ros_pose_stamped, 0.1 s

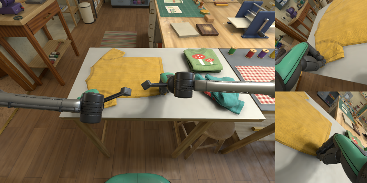R 481 -112 877, 11 0 -99, 99 1 11, 0, tips 15 40 125, 22 50 126, 4 48 126, -12 47 122, -28 49 109. L 395 158 875, 8 5 -100, -86 -50 -10, 0, tips 14 -45 124, 22 -50 126, 5 -46 125, -12 -47 122, -28 -49 109. Base. Head 0 46. Camera 119 0 1323, 63 0 -78, 0 -100 0
right_pose: {position: {x: 0.4805, y: -0.1120, z: 0.8769}, orientation: {x: 0.704, y: 0.708, z: 0.041, w: 0.038}}
right_gripper: {position: 0.0000}
right_thumb: {thumb_x: 0.0147, thumb_y: 0.0403, thumb_z: 0.1247}
right_index: {index_x: 0.0217, index_y: 0.0501, index_z: 0.1256}
right_middle: {middle_x: 0.0043, middle_y: 0.0483, middle_z: 0.1260}
right_ring: {ring_x: -0.0125, ring_y: 0.0474, ring_z: 0.1220}
right_little: {little_x: -0.0280, little_y: 0.0488, little_z: 0.1091}
left_pose: {position: {x: 0.3954, y: 0.1581, z: 0.8755}, orientation: {x: -0.865, y: 0.500, z: -0.023, w: 0.042}}
left_gripper: {position: 0.0000}
left_thumb: {thumb_x: 0.0143, thumb_y: -0.0451, thumb_z: 0.1242}
left_index: {index_x: 0.0215, index_y: -0.0498, index_z: 0.1255}
left_middle: {middle_x: 0.0049, middle_y: -0.0459, middle_z: 0.1248}
left_ring: {ring_x: -0.0125, ring_y: -0.0472, ring_z: 0.1219}
left_little: {little_x: -0.0276, little_y: -0.0488, little_z: 0.1091}
base: {forward: 0.0000, left: 0.0000, turn_left: 0.000}
head: {pan: -0.001, tilt: 0.801}

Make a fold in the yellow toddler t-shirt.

right_pose: {position: {x: 0.4805, y: -0.1121, z: 0.8753}, orientation: {x: 0.704, y: 0.708, z: 0.040, w: 0.037}}
right_thumb: {thumb_x: 0.0211, thumb_y: 0.0827, thumb_z: 0.0987}
right_index: {index_x: 0.0179, index_y: 0.0260, index_z: 0.1129}
right_middle: {middle_x: 0.0052, middle_y: 0.0353, middle_z: 0.1181}
right_little: {little_x: -0.0279, little_y: 0.0496, little_z: 0.1091}
left_pose: {position: {x: 0.3951, y: 0.1584, z: 0.8732}, orientation: {x: -0.865, y: 0.500, z: -0.022, w: 0.042}}
left_thumb: {thumb_x: 0.0214, thumb_y: -0.0867, thumb_z: 0.0992}
left_index: {index_x: 0.0178, index_y: -0.0240, index_z: 0.1116}
left_middle: {middle_x: 0.0050, middle_y: -0.0352, middle_z: 0.1187}
left_ring: {ring_x: -0.0125, ring_y: -0.0479, ring_z: 0.1218}
left_little: {little_x: -0.0278, little_y: -0.0495, little_z: 0.1091}
